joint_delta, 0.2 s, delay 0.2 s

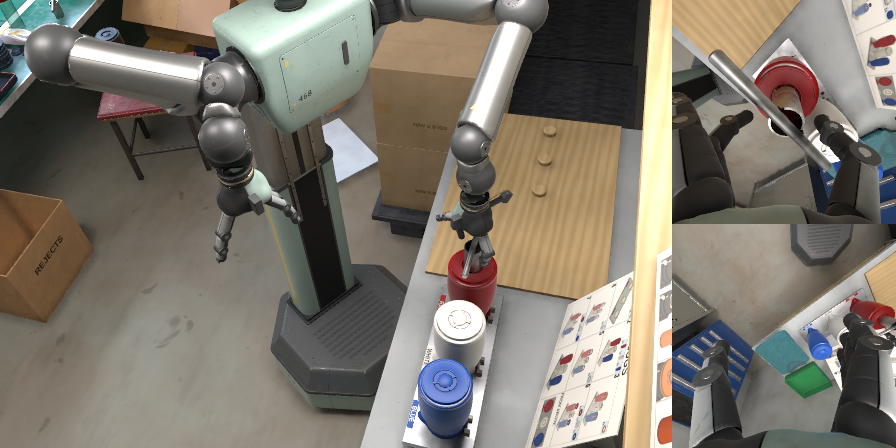R joints -2 135 23 124 -74 46 51, 383 -352 1367, -1 0 -100, 0 100 0, 126, tips 0 -75 145, 23 74 147, 0 74 147, -23 74 147. L joints 106 15 -124 97 -59 12 -21, 518 72 1068, 0 0 -100, 98 -22 0, 72, tips 0 45 145, 23 -101 131, 0 -44 146, -23 -103 129. Torso joints 923. Base. Camera 1157 -625 2300, -56 32 -76, 61 78 -12

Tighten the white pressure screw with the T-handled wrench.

Ri500500500m500500500r500500500 L500501498497501501495497t500498500i500498498m500502500r500500500 B500500500
